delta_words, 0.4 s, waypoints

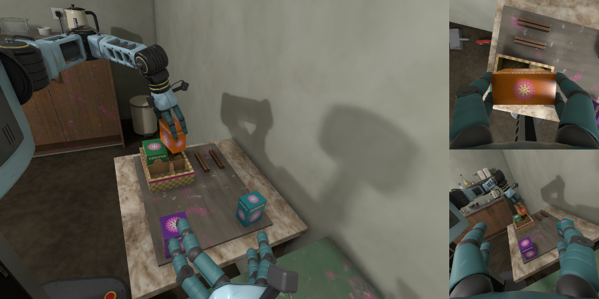R 27 305 196, -22 16 96, 92 36 16, 112, tips 19 -66 131, 19 66 131, -19 66 131, -19 -66 131. L -139 392 680, 19 97 14, 61 -1 -79, 93, tips 19 55 133, 19 -55 133, -19 -56 133, -19 56 133. Base. Camera 1360, 6 57 82, 99 -10 0

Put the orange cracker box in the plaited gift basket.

R right 0 tipaway 0 L left 9 down 10 away 43 cw 12 close 15t500488502i500521502m500522503r500479503 B500500500
